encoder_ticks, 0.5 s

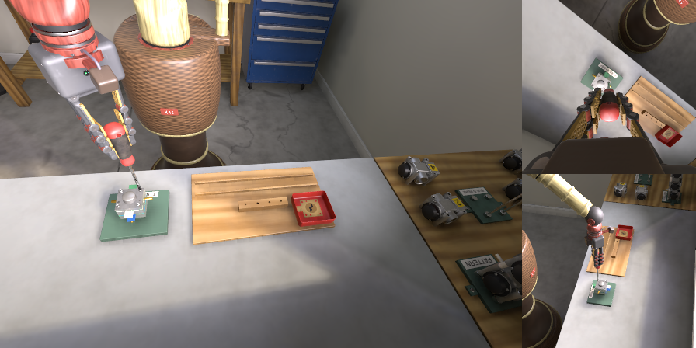R joints 2 12 26 93 1 50 135, 589 -16 249, -1 1 -100, -67 74 1, 30. Torso joints 263. Camera 952 172 601, -61 17 -77, 12 98 13
2071,2182,2342,3104,2058,2616,3587,30,263

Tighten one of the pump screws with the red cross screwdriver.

2071,2176,2341,3104,2055,2619,3389,22,263
